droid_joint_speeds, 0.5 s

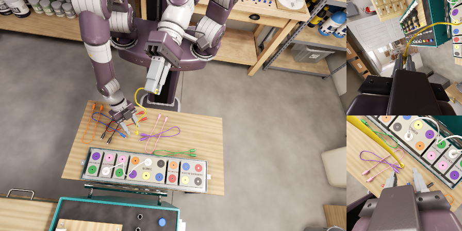R joints -1 17 44 107 -60 -24 14, 442 -100 128, 39 37 -85, 75 -66 6, 44. L joints -35 -8 3 121 -88 20 -19, 468 -2 510, 88 -19 -43, -27 52 -81, 11. Torso joints 813. Base. Camera 706 28 873, -42 6 -90, -8 99 11

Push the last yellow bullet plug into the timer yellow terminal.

[-0.09, 0.05, -0.02, -0.06, 0.05, 0.03, 0.05, 0.89, 0.00, 0.00, 0.00, 0.00, 0.00, 0.00, 0.00, 1.00, 0.000, 0.000, 0.000, 0.000]
